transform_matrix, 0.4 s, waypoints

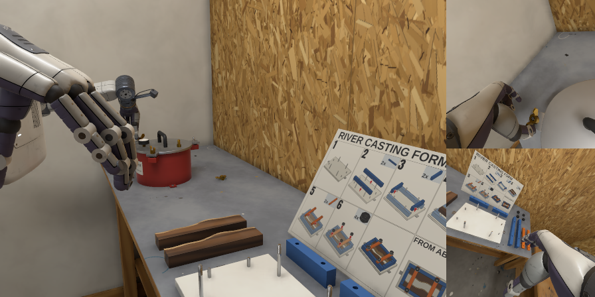R 344 -481 347, 0 0 -100, 100 0 0, 96, tips 15 -12 123, 21 106 124, 4 106 125, -13 107 122, -28 104 102. L 277 656 156, 0 0 -100, 3 -100 0, 39, tips 20 -9 125, 15 -81 125, 6 -43 74, -10 -41 66, -21 -39 60. Camera 458 -822 450, 11 96 -24, 99 -12 -2
right matrix: 0.000 1.000 0.000 0.344 1.000 0.000 0.001 -0.481 0.001 0.000 -1.000 0.347; gripper: 0.096; thumb: 0.015 -0.012 0.123; index: 0.021 0.106 0.124; middle: 0.004 0.106 0.125; ring: -0.013 0.107 0.122; little: -0.028 0.104 0.102
left matrix: 0.999 0.035 0.002 0.277 0.035 -0.999 -0.003 0.656 0.002 0.003 -1.000 0.156; gripper: 0.039; thumb: 0.020 -0.009 0.125; index: 0.015 -0.081 0.125; middle: 0.006 -0.043 0.074; ring: -0.010 -0.041 0.066; little: -0.021 -0.039 0.060

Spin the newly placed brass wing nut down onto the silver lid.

right matrix: 0.000 1.000 0.000 0.344 1.000 0.000 0.000 -0.480 0.000 0.000 -1.000 0.348
left matrix: 0.999 0.034 0.000 0.285 0.034 -0.999 -0.003 0.688 0.000 0.003 -1.000 0.156; gripper: 0.027; thumb: 0.012 -0.012 0.124; index: 0.015 -0.082 0.126; ring: -0.010 -0.041 0.065
